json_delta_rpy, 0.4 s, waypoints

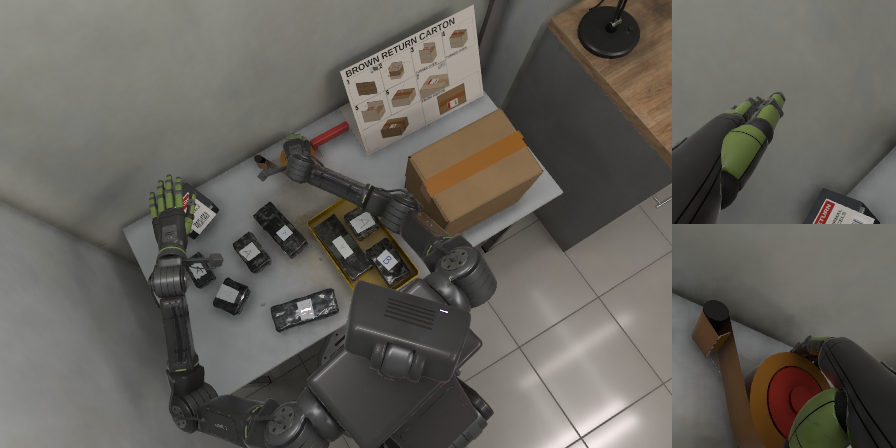R 640 -206 40, 1 -1 -100, 89 -45 1, 96, tips 14 -13 121, 21 114 119, 3 115 120, -13 115 117, -27 110 98. L 609 132 285, 40 -23 -89, -77 44 -46, 29, tips 55 -104 74, 27 -143 97, 4 -153 102, -17 -144 98, -40 -123 85. Base. Camera 31 50 1482, 25 -14 -96, -66 -75 -6

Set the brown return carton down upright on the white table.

{"right": {"position": {"x": -0.7, "y": 0.2, "z": 16.1}, "thumb": {"thumb_x": 0.1, "thumb_y": -3.2, "thumb_z": -1.3}, "index": {"index_x": 0.0, "index_y": -1.9, "index_z": 1.3}, "middle": {"middle_x": 0.0, "middle_y": -0.6, "middle_z": 0.2}, "ring": {"ring_x": 0.0, "ring_y": 0.8, "ring_z": -0.5}, "little": {"little_x": -1.0, "little_y": 2.1, "little_z": -2.0}}, "left": {"position": {"x": 0.1, "y": -0.1, "z": -0.1}, "thumb": {"thumb_x": -0.3, "thumb_y": -0.1, "thumb_z": 0.1}, "index": {"index_x": -0.1, "index_y": 0.1, "index_z": -0.1}, "middle": {"middle_x": 0.0, "middle_y": -0.2, "middle_z": 0.8}, "ring": {"ring_x": -0.7, "ring_y": -0.1, "ring_z": 0.1}, "little": {"little_x": -0.1, "little_y": 0.0, "little_z": 0.0}}, "base": {"forward": -0.2, "left": -0.2, "turn_left": 0.0}}
